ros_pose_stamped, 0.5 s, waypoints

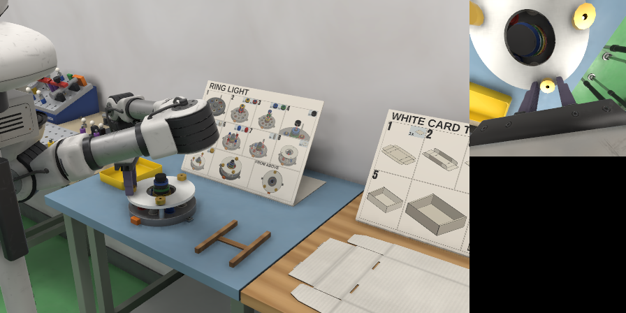R 557 60 74, 0 0 -100, -79 -61 0, 35. Base. Camera -219 -927 668, 72 58 -38, 62 -78 -2
pose: {position: {x: 0.5573, y: 0.0602, z: 0.0743}, orientation: {x: 0.897, y: -0.441, z: -0.001, w: 0.001}}
gripper: {position: 0.0352}
base: {forward: 0.0000, left: 0.0000, turn_left: 0.000}

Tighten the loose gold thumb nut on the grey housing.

pose: {position: {x: 0.5569, y: 0.0603, z: 0.0753}, orientation: {x: 0.994, y: 0.112, z: 0.002, w: 0.003}}
